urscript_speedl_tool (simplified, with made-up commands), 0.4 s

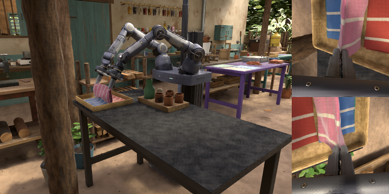R -381 344 1632, -40 87 -31, -68 -50 -53, 2. L -254 344 1468, -40 87 -31, 68 50 53, 2. Base. Camera 480, 0 27 96, 100 1 0

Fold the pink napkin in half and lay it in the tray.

right: speedl(in_tool([0.000, -0.069, 0.006, 0.00, 0.00, 0.00]), a=5)
right: rq_move(255)
left: speedl(in_tool([0.001, 0.069, 0.005, 0.00, 0.00, 0.00]), a=5)
left: rq_move(255)
set_base([0.000, 0.000, 0.000])
